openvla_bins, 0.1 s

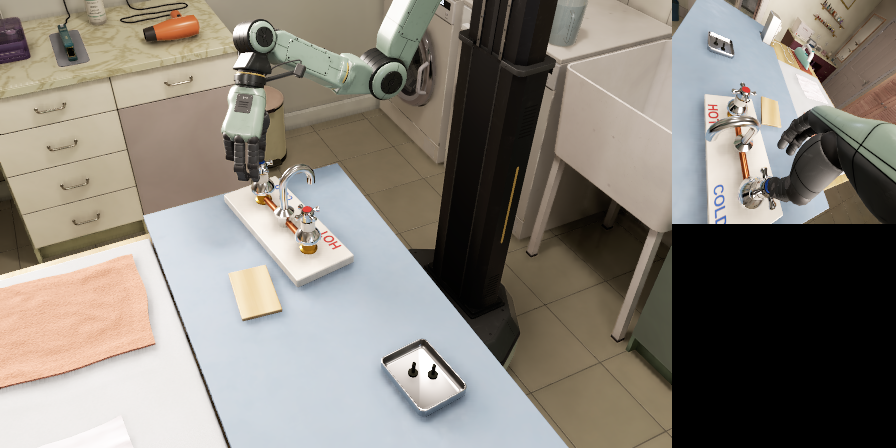R -172 -126 1400, 0 74 67, -21 66 -72, 48, tips 19 22 148, 30 90 150, 9 89 150, -14 48 79. Base. Camera 957, 0 -76 -65

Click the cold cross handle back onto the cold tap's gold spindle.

128 124 124 128 128 128 106 128 128 128 128 128 128 128 128 128 128 128 128 128 128 128
